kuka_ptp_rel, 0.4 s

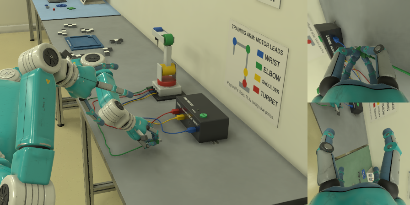R joints 84 84 -8 118 106 -92 107, 377 -264 397, 69 44 -58, 66 -71 25, 126, tips 0 -73 123, 72 0 123, 0 72 123, -72 0 123. L joints 95 36 -84 105 -134 92 -30, 563 106 47, 72 22 -66, -27 -79 -55, 7, tips 0 15 121, 4 0 115, 0 -5 115, -19 0 122. Torso joints 333. Base. Camera 314 -1293 848, 16 89 -42, 99 -17 1

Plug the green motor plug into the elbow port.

R: PTP_REL {A1 -0.13, A2 0.07, A3 0.11, A4 -0.01, A5 0.05, A6 0.03, A7 -0.06}
L: PTP_REL {A1 -0.08, A2 8.82, A3 -0.21, A4 -3.02, A5 1.24, A6 -8.26, A7 -12.21}
L: GRIP(0.0)
L: SET_thumb({thumb_x 0.0, thumb_y 1.2, thumb_z 2.2})
L: SET_index({index_x 1.1, index_y 0.0, index_z 4.4})
L: SET_middle({middle_x 0.0, middle_y -1.5, middle_z 4.6})
